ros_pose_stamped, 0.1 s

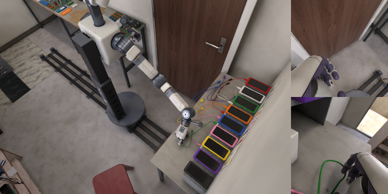R -11 -840 806, 1 -21 -98, -100 -10 1, 26, tips 16 19 107, 16 76 108, 6 43 74, -10 40 66, -21 38 59. L 365 63 946, -51 -44 -74, -86 21 47, 14, tips 17 -26 106, 17 -67 108, 7 -43 74, -10 -40 66, -21 -39 60. Base. Camera -430 -1065 2104, 31 45 -84, 72 -69 -10
right_pose: {position: {x: -0.0112, y: -0.8398, z: 0.8063}, orientation: {x: 0.737, y: -0.668, z: 0.076, w: 0.077}}
right_gripper: {position: 0.0259}
right_thumb: {thumb_x: 0.0163, thumb_y: 0.0187, thumb_z: 0.1065}
right_index: {index_x: 0.0163, index_y: 0.0759, index_z: 0.1077}
right_middle: {middle_x: 0.0061, middle_y: 0.0433, middle_z: 0.0741}
right_ring: {ring_x: -0.0098, ring_y: 0.0405, ring_z: 0.0661}
right_little: {little_x: -0.0210, little_y: 0.0385, little_z: 0.0595}
left_pose: {position: {x: 0.3650, y: 0.0631, z: 0.9458}, orientation: {x: 0.630, y: -0.689, z: -0.009, w: 0.359}}
left_gripper: {position: 0.0141}
left_thumb: {thumb_x: 0.0171, thumb_y: -0.0262, thumb_z: 0.1062}
left_index: {index_x: 0.0172, index_y: -0.0673, index_z: 0.1078}
left_middle: {middle_x: 0.0065, middle_y: -0.0432, middle_z: 0.0744}
left_ring: {ring_x: -0.0097, ring_y: -0.0399, ring_z: 0.0659}
left_little: {little_x: -0.0214, little_y: -0.0388, little_z: 0.0597}
base: {forward: 0.0000, left: 0.0000, turn_left: 0.000}

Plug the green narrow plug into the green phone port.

right_pose: {position: {x: -0.0106, y: -0.8395, z: 0.8400}, orientation: {x: 0.737, y: -0.668, z: 0.076, w: 0.076}}
right_gripper: {position: 0.0270}
right_thumb: {thumb_x: 0.0162, thumb_y: 0.0179, thumb_z: 0.1063}
right_index: {index_x: 0.0162, index_y: 0.0771, index_z: 0.1079}
right_middle: {middle_x: 0.0060, middle_y: 0.0434, middle_z: 0.0742}
right_ring: {ring_x: -0.0098, ring_y: 0.0405, ring_z: 0.0663}
right_little: {little_x: -0.0209, little_y: 0.0389, little_z: 0.0588}
left_pose: {position: {x: 0.3649, y: 0.0632, z: 0.9459}, orientation: {x: 0.629, y: -0.689, z: -0.009, w: 0.359}}
left_gripper: {position: 0.0145}
left_thumb: {thumb_x: 0.0171, thumb_y: -0.0256, thumb_z: 0.1068}
left_index: {index_x: 0.0171, index_y: -0.0672, index_z: 0.1079}
left_middle: {middle_x: 0.0066, middle_y: -0.0433, middle_z: 0.0746}
left_little: {little_x: -0.0208, little_y: -0.0388, little_z: 0.0591}
